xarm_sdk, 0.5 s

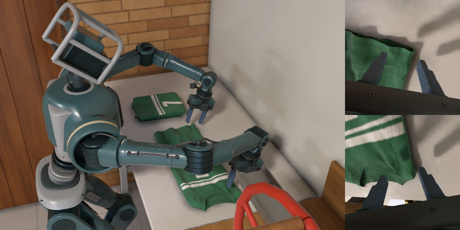R 524 -256 849, -28 -1 -96, 96 2 -28, 55. L 512 175 848, -30 0 -95, 95 1 -30, 55. Base. Camera -5 -1207 1863, 24 80 -56, 96 -29 -1
right.set_servo_cartesian([523.8, -256.5, 849.1, -163.6, 0.0, 91.1])
right.set_gripper_position(425)
left.set_servo_cartesian([511.8, 174.7, 847.7, -162.6, -0.5, 90.7])
left.set_gripper_position(422)
base.move(0.0, 0.0, 0.0)

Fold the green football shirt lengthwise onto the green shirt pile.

right.set_servo_cartesian([523.7, -256.7, 856.4, -164.2, 0.0, 92.1])
left.set_servo_cartesian([510.4, 174.9, 856.4, -164.1, -0.4, 92.5])
left.set_gripper_position(445)
base.move(-0.1, -0.1, 0.0)
